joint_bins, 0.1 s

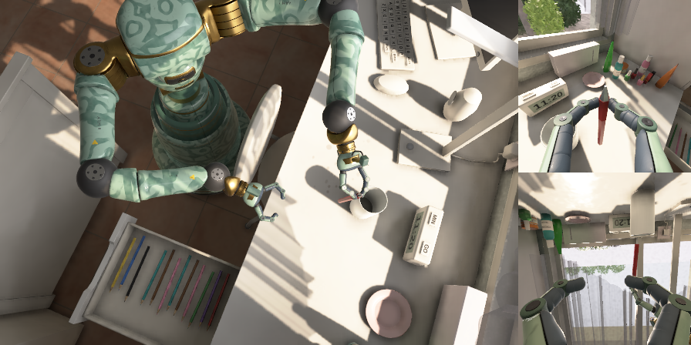R joints 104 27 -104 101 8 -32 1, 546 65 302, 75 62 -24, -64 77 0, 35, tips 0 -23 84, 0 23 84. L joints 133 50 -122 92 -118 31 -28, 606 210 391, 89 -15 -42, -12 -99 10, 5, tips 0 7 96, 0 -8 96. Torso joints 226. Camera 657 -57 1189, -23 12 -97, 46 89 0

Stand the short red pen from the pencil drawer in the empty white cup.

129 129 128 128 129 129 128 108 128 128 128 128 128 128 126 127 126 118 130 130 123 0 128 128 128 128 128 128 128
